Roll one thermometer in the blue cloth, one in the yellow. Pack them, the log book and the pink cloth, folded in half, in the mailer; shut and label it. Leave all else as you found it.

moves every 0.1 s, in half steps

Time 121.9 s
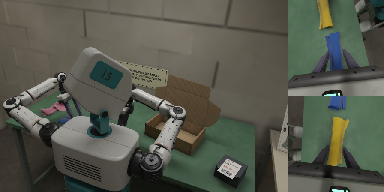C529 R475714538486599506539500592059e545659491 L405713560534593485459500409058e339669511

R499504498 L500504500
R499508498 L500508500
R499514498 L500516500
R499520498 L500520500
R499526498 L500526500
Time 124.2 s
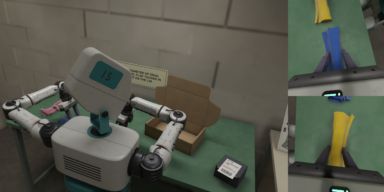C529 R475727537486599506539500592049e547665491 L404727560534593485458500409050e338672510

R500500500500500500496
R500500500500500500496 L500500500500500500496
R498500501500498500496
R498500501500498500496 L500500500500500500496
R500500500500500500496
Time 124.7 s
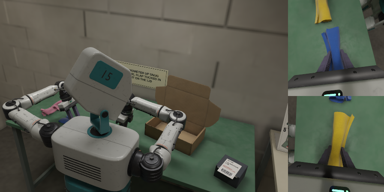C529 R475727537486599506538500592039e547665491 L404727560534593485458500409039e338672510

R500500500500502500496 L500502500500500500496
hold
R500502500500500500496 L500500500500500500496
hold
L500502500500500500496
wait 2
R500498500 L500498500
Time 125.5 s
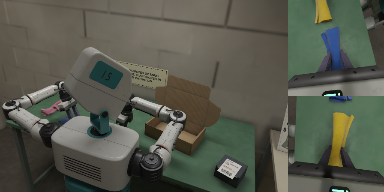C529 R475727537486599506539500592037e547665491 L404727560534593485458500409036e338672510

R500494500 L500494500
R500488500500500500505 L500488500
R500482500 L500482500
R500476500 L501474502
R499472498 L501468502
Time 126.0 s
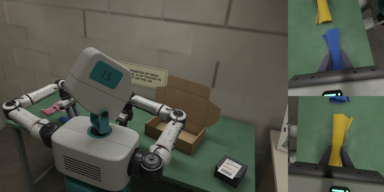C529 R475724537486599506539500592036e547664491 L404724560534593485459500409036e338671510

R502464495 L501462502
R505458492 L503460501e506484504
R508454488 L503456503
R510454486 L502452506
R513450482 L502452506
